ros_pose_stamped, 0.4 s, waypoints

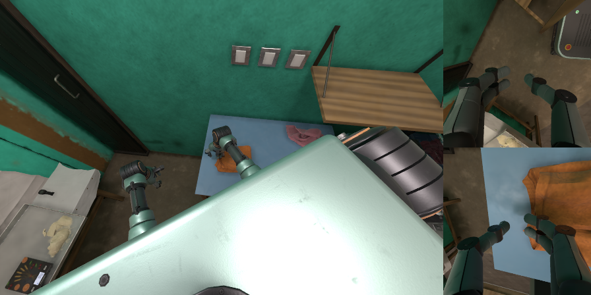R 462 -167 56, 9 17 -98, -46 -87 -19, 22, tips 0 -20 145, 12 19 147, -12 19 147. L 477 163 70, 14 -9 -99, -99 1 -14, 21, tips 0 20 145, 12 -19 147, -12 -19 147. Base. Head -28 62. Camera 110 -30 868, 41 -22 -88, -47 -88 0
right_pose: {position: {x: 0.4620, y: -0.1669, z: 0.0563}, orientation: {x: -0.966, y: 0.241, z: -0.023, w: 0.094}}
right_gripper: {position: 0.0219}
right_thumb: {thumb_x: 0.0000, thumb_y: -0.0202, thumb_z: 0.1454}
right_index: {index_x: 0.0115, index_y: 0.0187, index_z: 0.1469}
right_middle: {middle_x: -0.0115, middle_y: 0.0188, middle_z: 0.1465}
left_pose: {position: {x: 0.4765, y: 0.1626, z: 0.0696}, orientation: {x: -0.700, y: 0.709, z: -0.081, w: 0.018}}
left_gripper: {position: 0.0214}
left_thumb: {thumb_x: 0.0000, thumb_y: 0.0199, thumb_z: 0.1454}
left_index: {index_x: 0.0115, index_y: -0.0186, index_z: 0.1467}
left_middle: {middle_x: -0.0115, middle_y: -0.0186, middle_z: 0.1469}
base: {forward: 0.0000, left: 0.0000, turn_left: 0.000}
head: {pan: -0.486, tilt: 1.083}

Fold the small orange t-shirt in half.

right_pose: {position: {x: 0.4405, y: -0.2050, z: 0.0850}, orientation: {x: -0.966, y: 0.241, z: -0.022, w: 0.087}}
right_gripper: {position: 0.0215}
right_thumb: {thumb_x: 0.0000, thumb_y: -0.0200, thumb_z: 0.1453}
right_index: {index_x: 0.0115, index_y: 0.0192, index_z: 0.1468}
right_middle: {middle_x: -0.0115, middle_y: 0.0192, middle_z: 0.1464}
left_pose: {position: {x: 0.4765, y: 0.1627, z: 0.0695}, orientation: {x: -0.700, y: 0.709, z: -0.081, w: 0.018}}
left_gripper: {position: 0.0213}
left_thumb: {thumb_x: 0.0000, thumb_y: 0.0196, thumb_z: 0.1460}
left_index: {index_x: 0.0115, index_y: -0.0188, index_z: 0.1472}
left_middle: {middle_x: -0.0115, middle_y: -0.0185, middle_z: 0.1470}
head: {pan: -0.484, tilt: 1.083}
